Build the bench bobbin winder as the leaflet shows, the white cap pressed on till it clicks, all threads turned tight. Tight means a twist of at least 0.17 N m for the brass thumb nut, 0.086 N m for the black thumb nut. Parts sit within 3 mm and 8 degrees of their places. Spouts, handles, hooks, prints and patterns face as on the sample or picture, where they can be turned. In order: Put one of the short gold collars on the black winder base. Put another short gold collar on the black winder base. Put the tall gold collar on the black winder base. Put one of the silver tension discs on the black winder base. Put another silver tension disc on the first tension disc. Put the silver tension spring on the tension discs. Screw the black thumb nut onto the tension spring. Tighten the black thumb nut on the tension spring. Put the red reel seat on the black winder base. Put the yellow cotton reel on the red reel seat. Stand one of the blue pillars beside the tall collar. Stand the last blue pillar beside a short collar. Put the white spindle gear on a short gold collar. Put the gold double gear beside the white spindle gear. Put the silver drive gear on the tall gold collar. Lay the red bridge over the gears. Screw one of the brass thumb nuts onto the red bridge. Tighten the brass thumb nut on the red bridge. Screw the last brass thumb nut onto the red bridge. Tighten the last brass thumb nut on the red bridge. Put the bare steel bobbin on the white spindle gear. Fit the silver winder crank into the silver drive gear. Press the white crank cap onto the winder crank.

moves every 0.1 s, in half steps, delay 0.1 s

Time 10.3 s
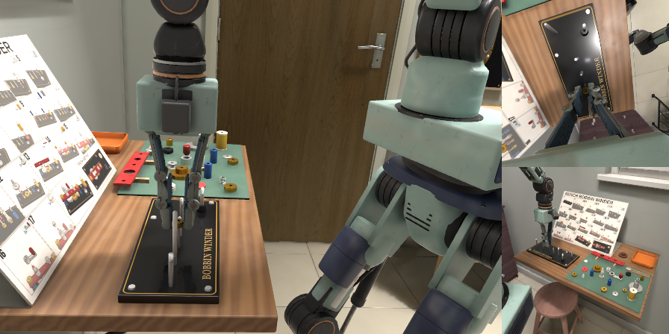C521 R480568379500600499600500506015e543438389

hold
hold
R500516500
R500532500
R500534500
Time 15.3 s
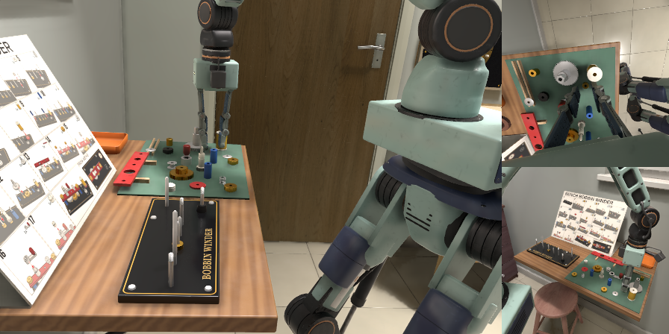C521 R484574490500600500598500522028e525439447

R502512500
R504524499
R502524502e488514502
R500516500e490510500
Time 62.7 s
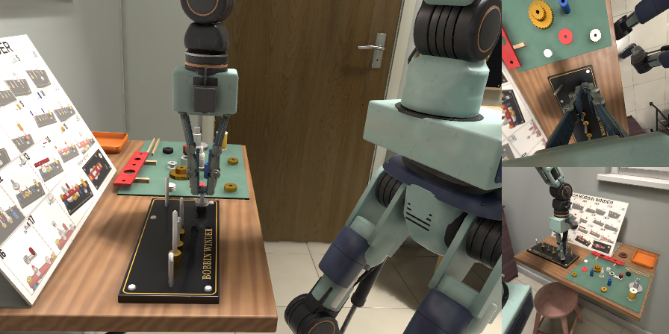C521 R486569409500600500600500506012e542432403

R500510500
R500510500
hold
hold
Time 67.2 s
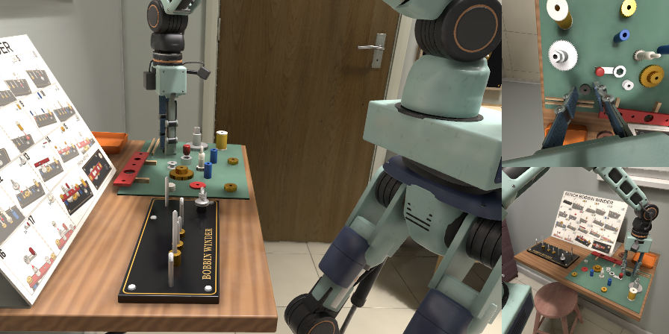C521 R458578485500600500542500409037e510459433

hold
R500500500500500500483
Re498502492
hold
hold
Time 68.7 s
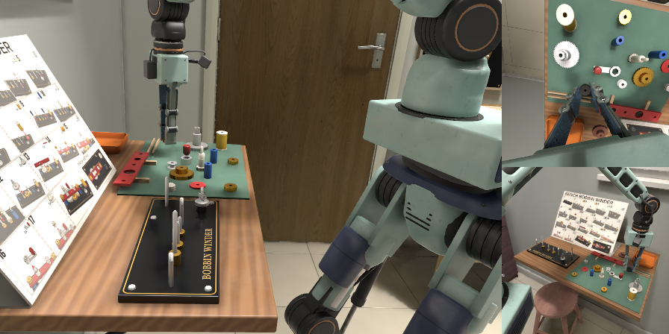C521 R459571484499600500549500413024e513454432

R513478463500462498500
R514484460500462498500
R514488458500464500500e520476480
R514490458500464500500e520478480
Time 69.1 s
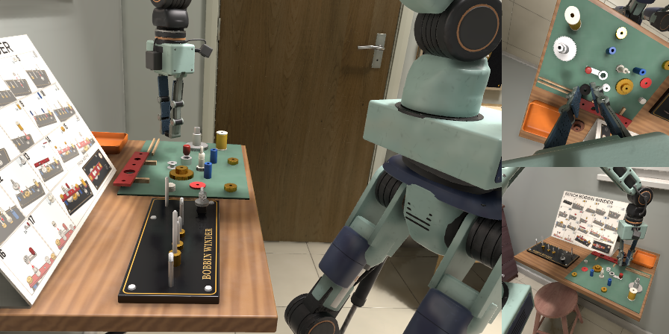C521 R461565476500600500572500431024e518447429

R514492458500464498500e522478485
R516492456498462498500e522476487
R516494456498462500500
R516496458500462500500
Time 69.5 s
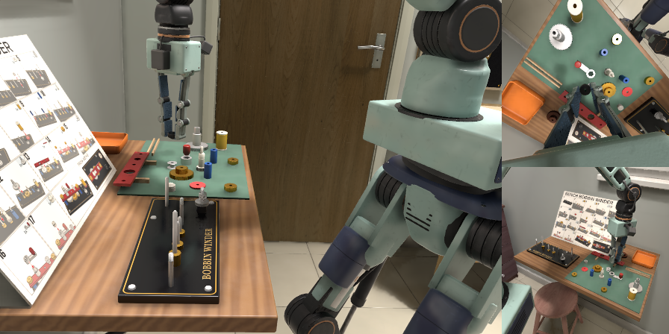C521 R465563467500600500588500453024e523441425

R516494456500462500500
R514494456500462500500
R516496456500462498500
R516496456500462498500
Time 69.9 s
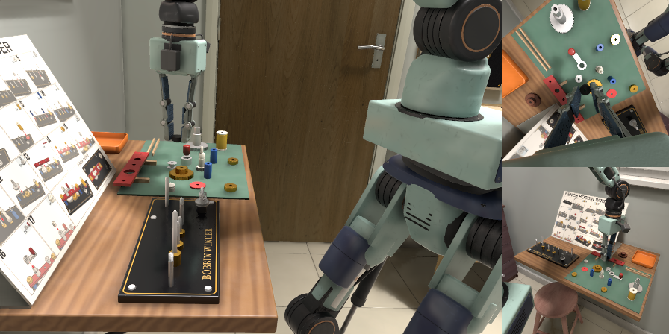C521 R468562457499600500598501481024e528437423

R516496458500464500500
R514494456498464500500
R516494456498462500500
R514494458500462500500
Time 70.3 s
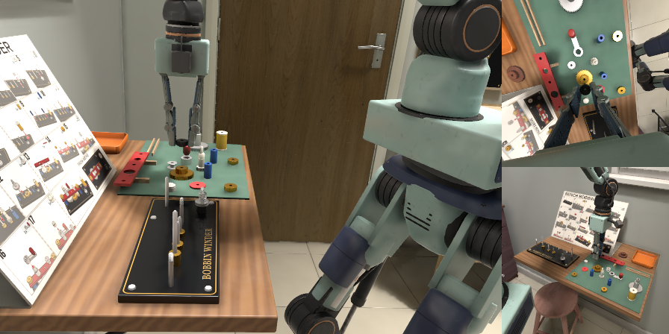C521 R472561447500600500600500510024e532433422

R516496456500462500500e520488486
R514496456500462500500
R516496456500462498500
R516494458500462498500
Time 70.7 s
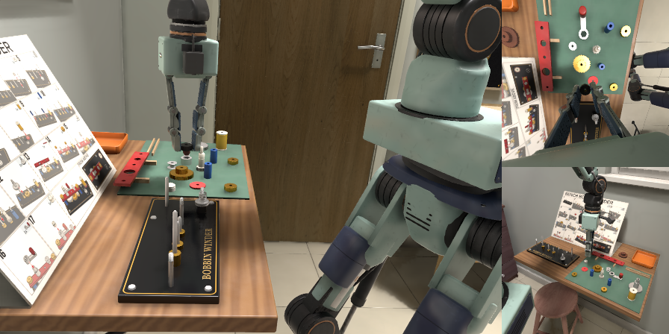C521 R475560438499600500593501538024e537430419

R516494456500462500500
R514494456498464500500
R514496456498464500500
R516498458500462500500
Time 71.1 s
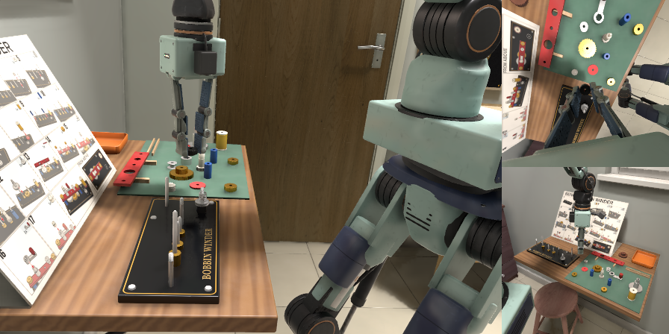C521 R478559428500600500578500563024e541427419

R516498456500462500500
R516500458500462500500
R516504458500462500500
R514506456500462500500
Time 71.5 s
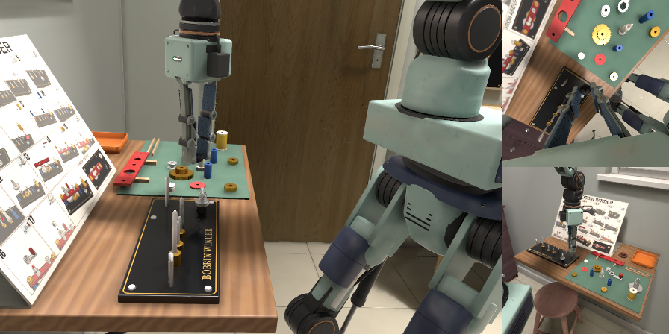C521 R482558419500600500557500582024e544426418

R512512459500464500500
R511520465498466498500
R510522478498470500500
R504520489500478500500
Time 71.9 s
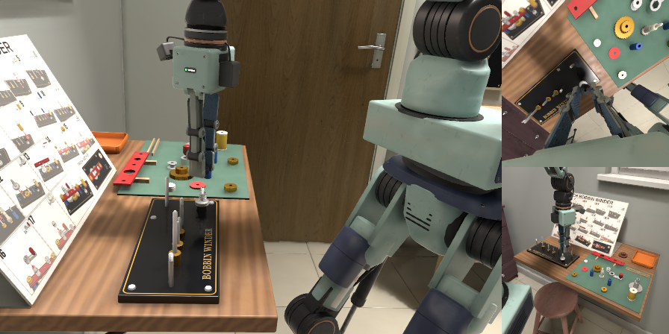C521 R485561410500600500531500595024e544426416

R503512495
R500504500500498500500
R500500500
hold
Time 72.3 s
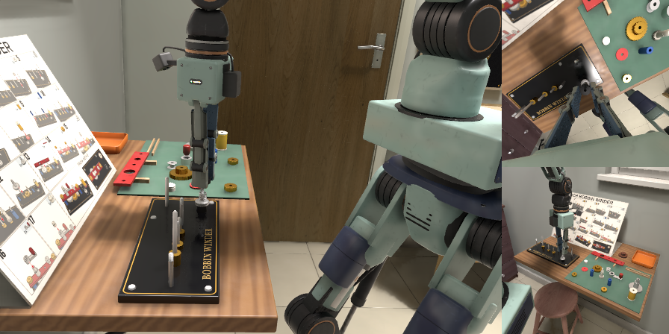C521 R486564409500600500522500598024e542427416

hold
hold
Re498500509
R498502500
R498504502
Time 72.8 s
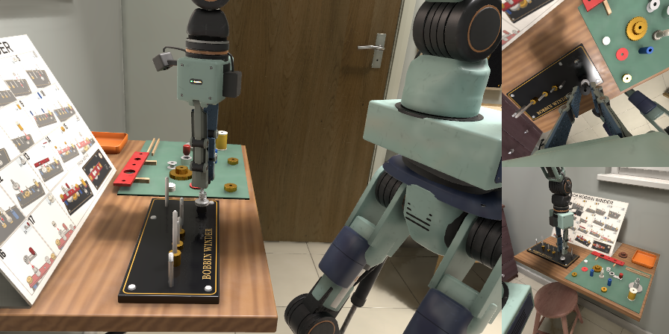C521 R486564408500600500522500598024e542427417

R500506500e494502511
R500508500e492502512
R500508502
R500508500
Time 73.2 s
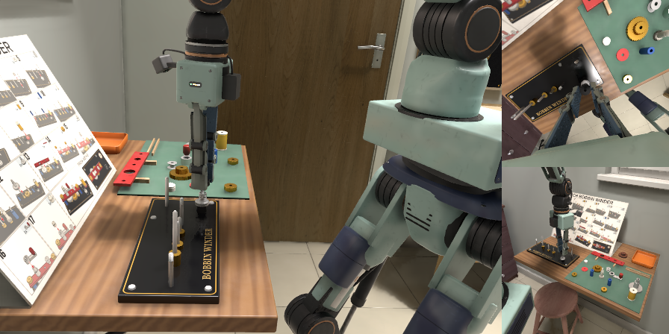C521 R485565409500600500522500598024e541427418

R500508500
R500506500
hold
R500500500
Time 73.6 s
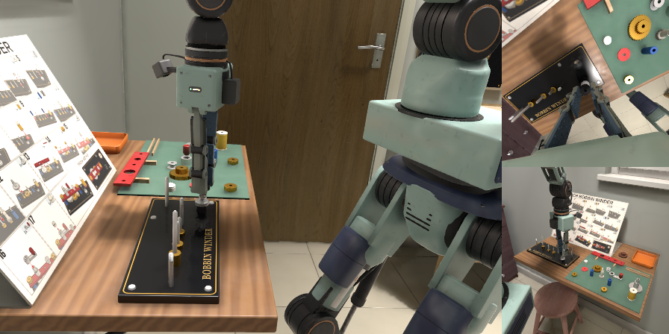C521 R485567409500600500522500598023e540428418

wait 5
R500500500500542500500
R500500500500586500500
R500500500500600500500
R500500500500602500500
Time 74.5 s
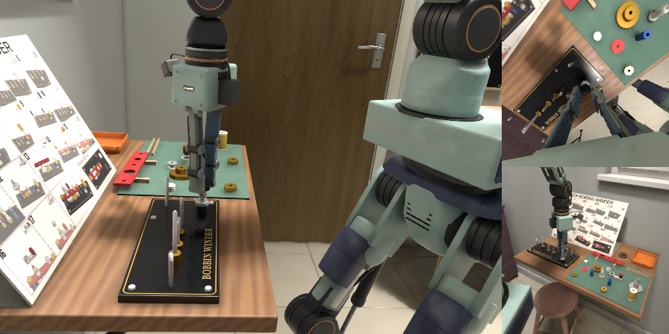C521 R485567409500600499551501586023e540428416

R500500500502602500500e509506462
R500500500502604500500
R500500500502604500500
R500500500500602500500
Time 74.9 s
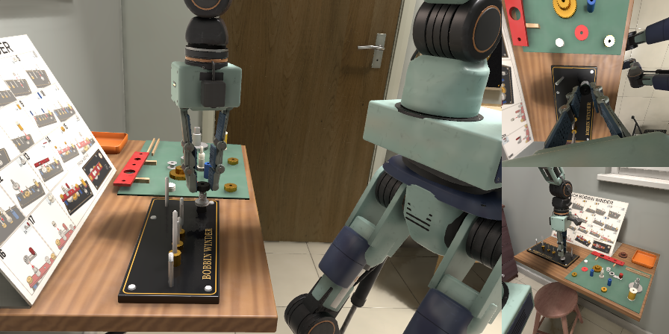C521 R485567408500600500597500526023e542429409

R500500500500602500500e509510462
R500500500502600500500
R500500500502602500500
R500500500500604500500
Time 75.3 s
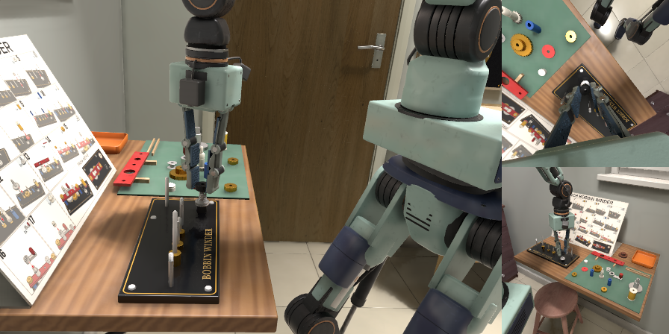C521 R485567408500600500587500451023e544431401

R500500500500602500500
R500500500500602500500e508518458
R500500500500602500500
R500502500502600500500
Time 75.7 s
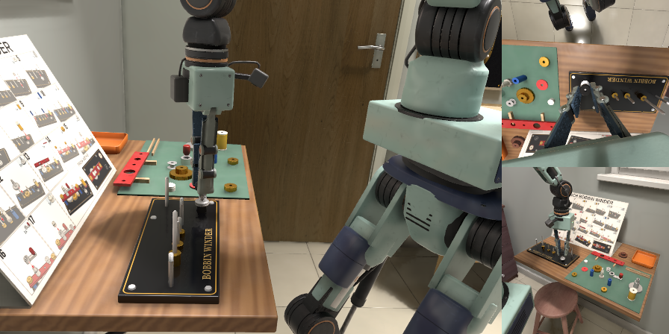C521 R485567409500600499527499404023e545434394

R500502500502602500500
R500502500500602500500
R500502500500602500500e508526460
R500502500500600500500
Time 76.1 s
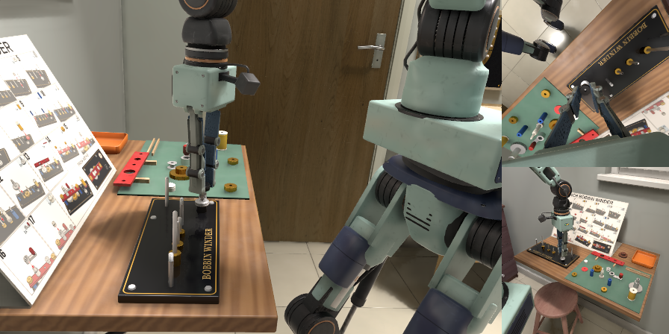C521 R485567409500600500452499412023e547438386

R500502500502600500500
R500502500502602500500e508532460
R500502500500604500500
R498502500500602500500
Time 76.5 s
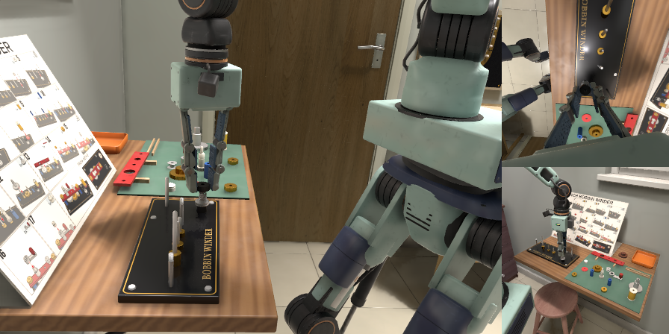C521 R485567409500600500404500470023e549444377

R498502500502600500500e507534464
R498502500502604500500
R498502500500602500500
R498502500500600502500e506534470
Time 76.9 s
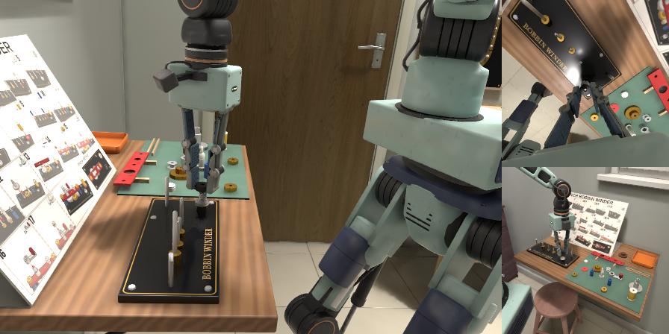C521 R486567409500600500411500546023e550451370

R498502500502602502500
R498502500502602500500
R498502500500602500500e504532479
R498502500500600500500
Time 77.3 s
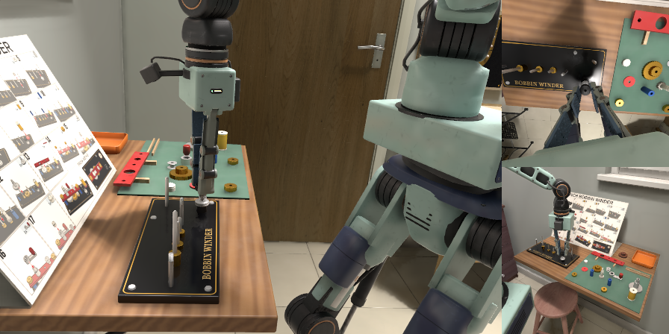C521 R486567409500600500469500595023e551458365

R498502500500602500500
R498502500500596500500e504530481
R498502500502560500500
R498502500502522500500
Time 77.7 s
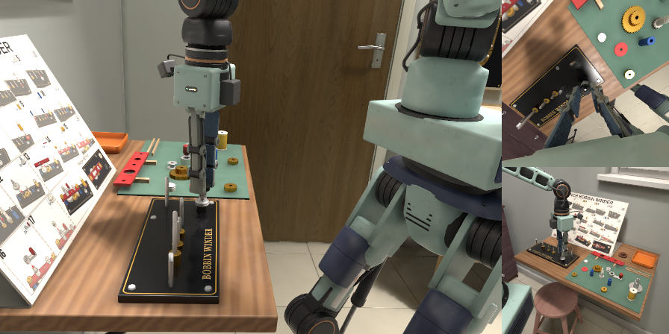C521 R486567409500600499541501591023e552464361

hold
hold
R500502500500454502510
R500502502500410502505
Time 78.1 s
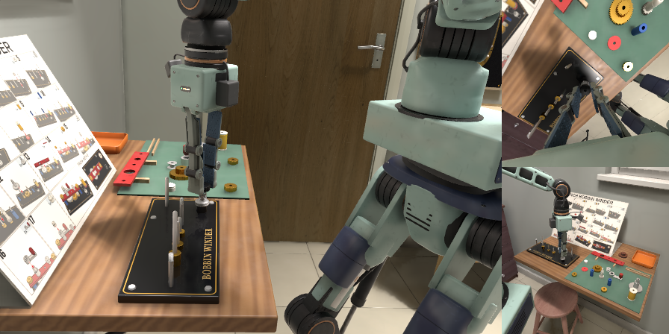C521 R486567409501600500551500586023e552466360

R500502502500394500500e494470520
R500500502500394498500
R500500498500394500500e496470521
R500498500500394500500
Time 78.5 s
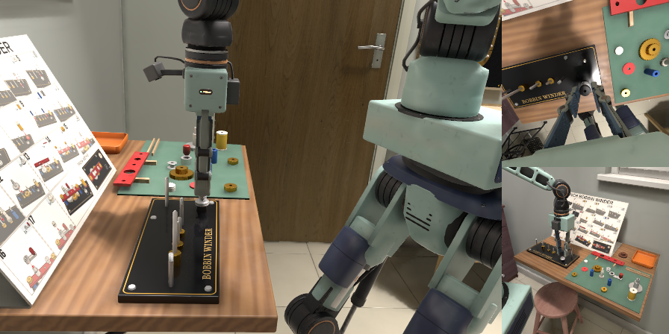C521 R486568409500600500480500598028e551459364

R500500500500394500500e495470524
R500500500500394500500
R500500500500396500500
R500498500500396500500e494470530
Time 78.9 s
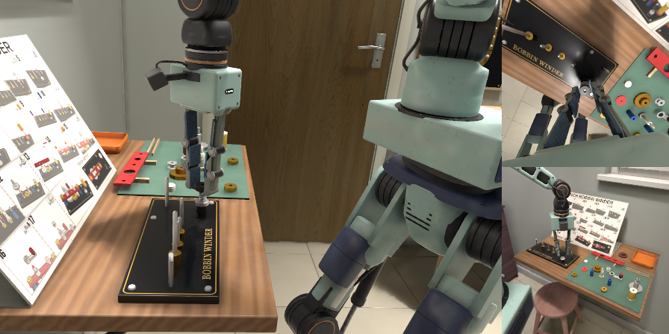C521 R485568409500600500416500554028e550452369

R500500500500396500500
R500500500500394500500
R500500500500394500500e493472534
R500500500500394498500
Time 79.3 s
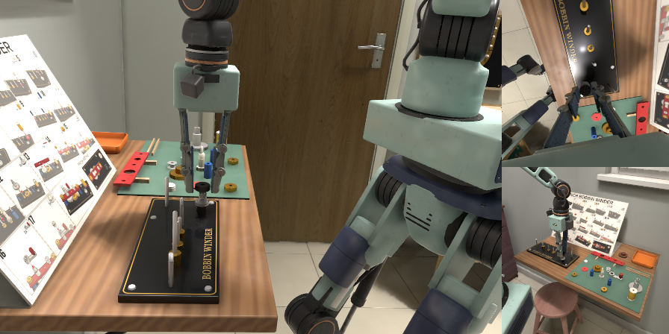C521 R485568409499600500403499477028e549445376

R502500498500394498500
R500498500500394500500e493474536
R500498500500394500500
R500500500500396500500
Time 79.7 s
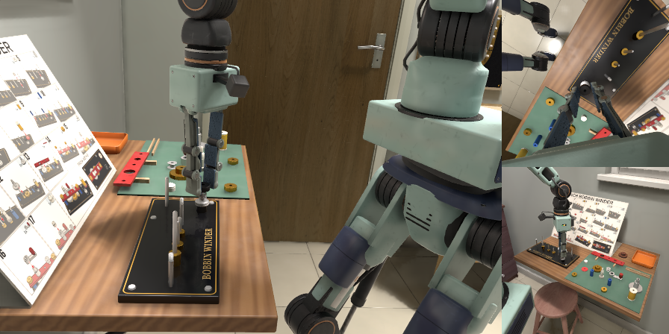C521 R485567408500600500449500414028e547439384

R500500500500394500500e491480538
R502500500500396500500
R502500500500396500500
R500500502500394500500e491486536
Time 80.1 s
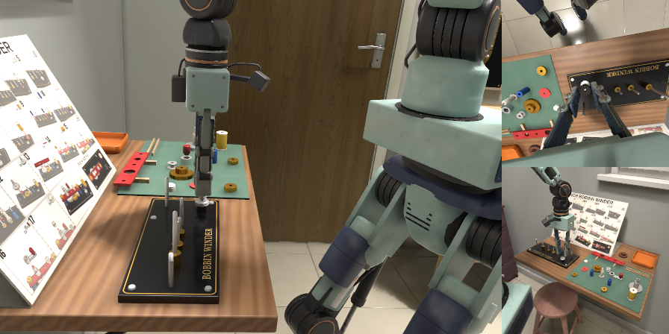C521 R485567408499600500526500403028e546434393

R500500500500394498500
R500498500500394498500
R498498502500396500500
R500500500498396500500
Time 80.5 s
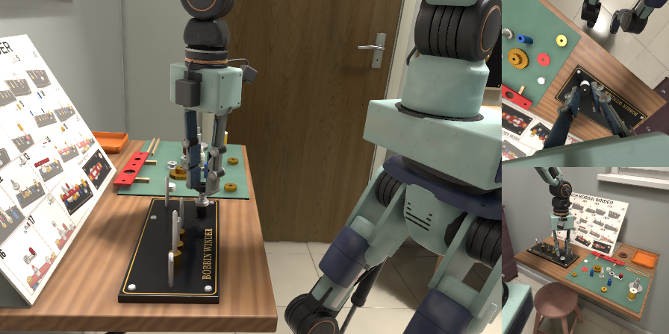C521 R485567408500600500588500452028e543431401

R502500500500394500500e494492532
R500500500500396500500
R500500500500396500500
R498500502500394500500
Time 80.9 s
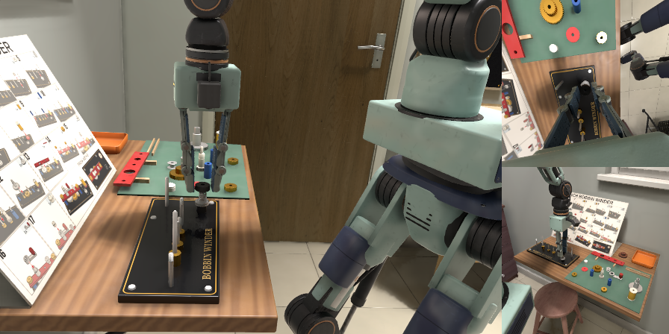C521 R486567408500600500596500529028e542429409

R500500500500396500500e494496530
R500500498500394500500
R500500500500394500500
R500500502498402498500e489498547
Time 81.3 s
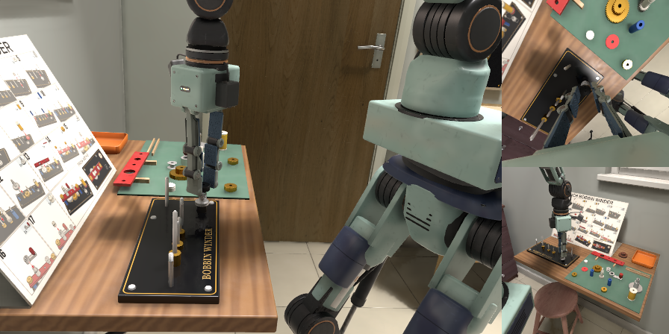C521 R485567408499600500546500589028e540428416

R500500500498440498500
R498500500500478500500
hold
hold
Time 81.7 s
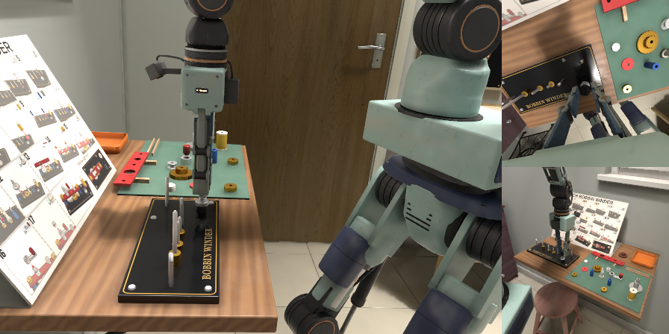C521 R485567409500600500500500600028e539428422

R502500500500546500490e500498508
R502500500500590500500
R500500502500606500500
R500500500500604500500
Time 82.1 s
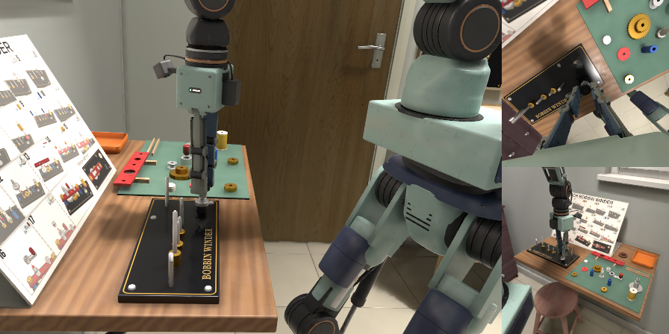C521 R485567409500600500533500594024e539428422

R500500500500606500500
R500500500500606500500
R500500500502606500500e509504462
R500500500502604500500
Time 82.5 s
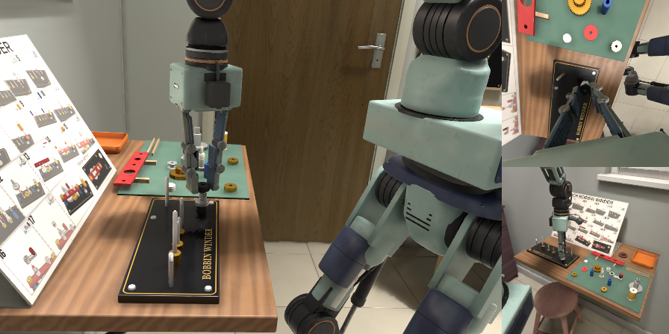C521 R485567408500600499591501542024e540428416

R502500500500604500500
R502500500500606500500e509506462
R502500500502604500500
R502500500502604500500
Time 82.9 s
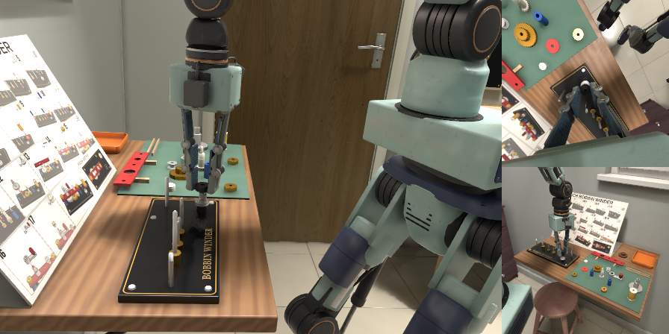C521 R485567408499600499593500464024e542429408

R500500500500604500500
R500500500500606500500
R502500500500604500500e508514460
R502500500500604500500
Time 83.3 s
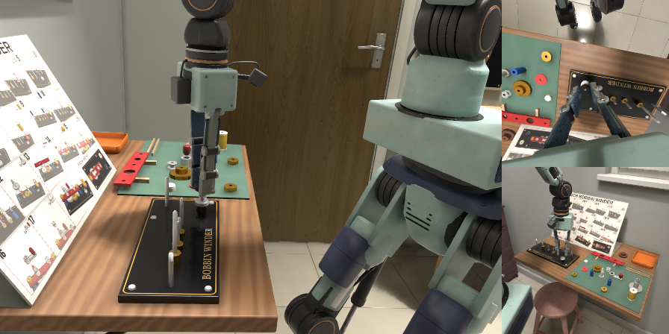C521 R485567408499600500539500408024e544431400

R500500500500604500500
R500500500500606498500
R500500500500606500500
R500500500502606500500e511524455
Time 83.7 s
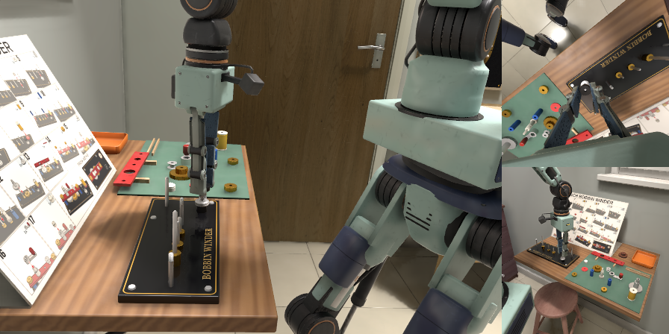C521 R485567409500600499462499408024e545435392

R500500500502604500500
R500502500500606500500
R500502500500606500500e508528460
R500502500502606500500
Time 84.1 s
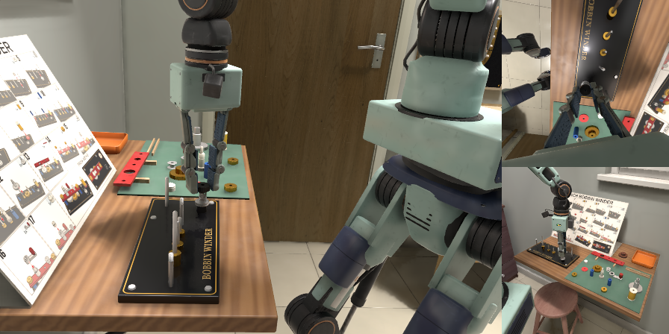C521 R485567409500600500407500464024e547440383

R500502500502604500500
R500502500500606500500
R500502502500606500500e507534462
R500502502502606500500
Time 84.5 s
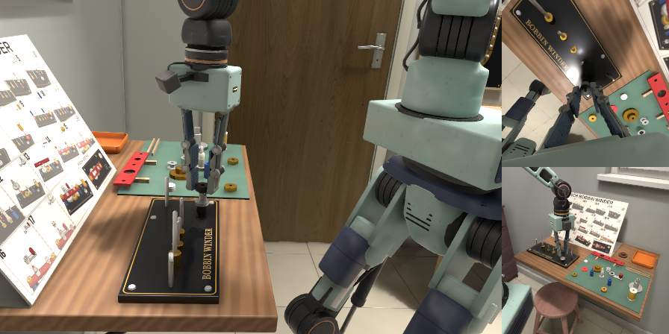C521 R485567408500600499409500541024e549446376

R500502502502606500500
R500502500502606500500
R500502500502606500500e508536468
R500502502502606500500e509550462
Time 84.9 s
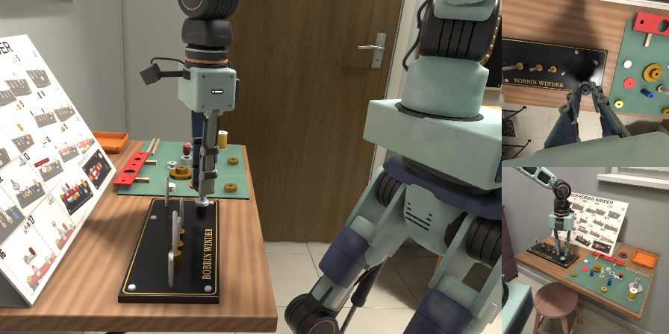C521 R486568409500600500466501594023e550453369

R500502502502606500500
R500502502502598500500e505536476
R500502502502560500500
R500500502502520500500
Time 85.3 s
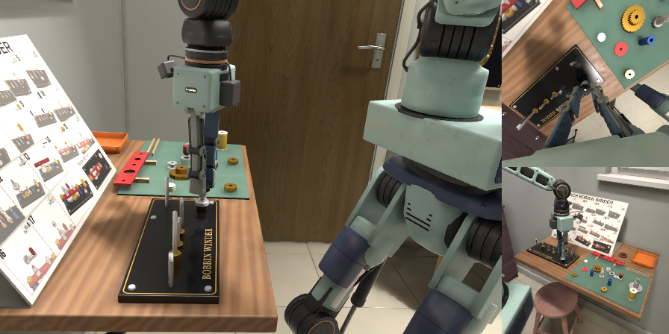C521 R486568409500600499543500590023e552462362

hold
hold
R500500502500456500510
R500500502500410500505e498476513
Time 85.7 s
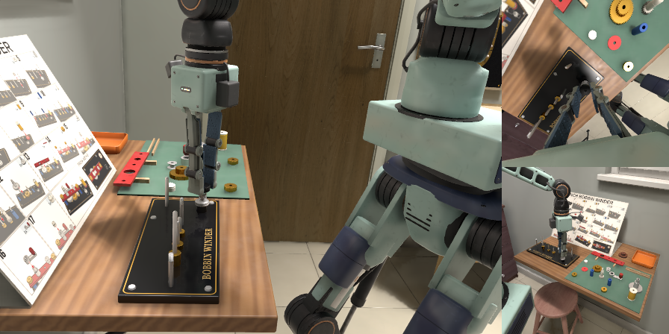C521 R486568409500600500551500586023e552463362

R500500500500394500500
R500502498500394500500
R500500500500394500500e496470523
R500498500500394500500
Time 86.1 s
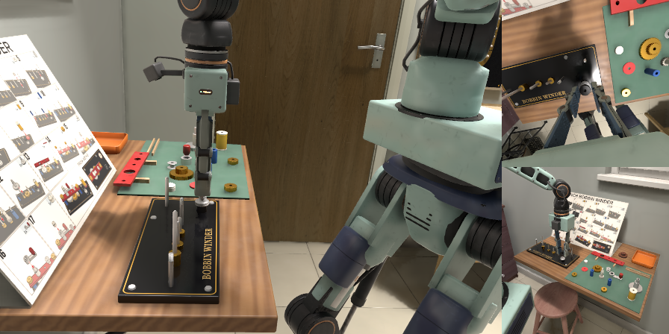C521 R486568409500600500481500598028e551457366

R500500498500394500500
R498500500498394500500e495468527
R500500500498394500500
R500500500500394500500
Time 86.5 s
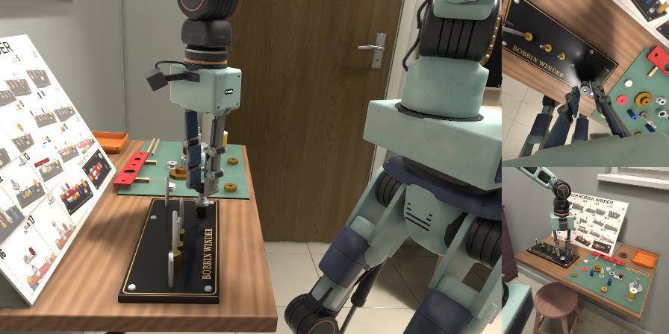C521 R485568409500600500416500555028e550450372

R500500500500394500500
R500498500500392500500e494472532
R502498500500394500500
R502500500500396500500
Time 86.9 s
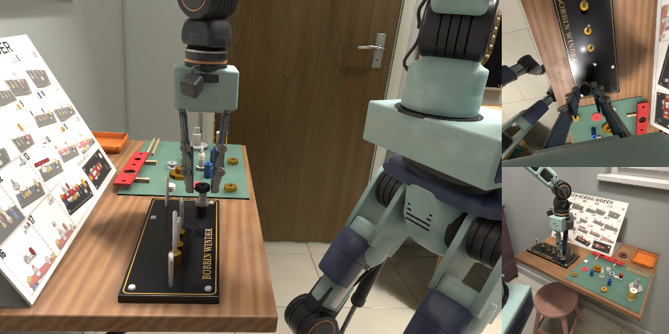C521 R485568409500600500403500477028e548443379

R500500500500396500500
R500500500500394500500e493478536
R500500500500394500500
R500500500500394500500
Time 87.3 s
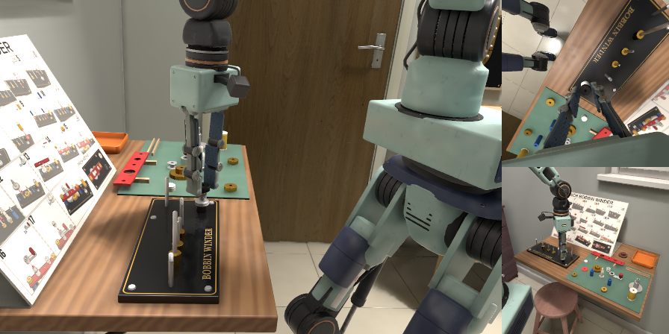C521 R486568409500600500448500414028e547437387

R500500500500396500500
R500500500500394500500e491486535
R500498500500396498500
R500500500500396498500
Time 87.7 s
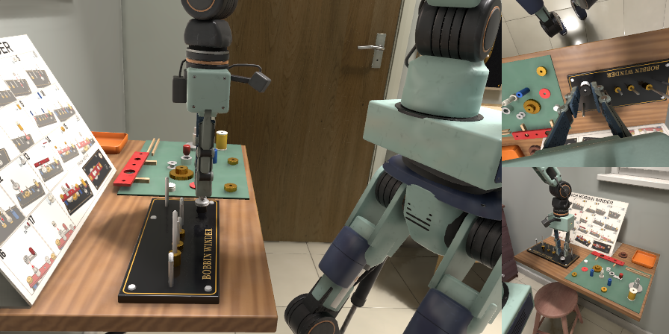C521 R486568409499600500526500403028e545433396

R500500500500396500500
R500500500500396500500
R500498500500394500500e495490534
R500500500500394500500
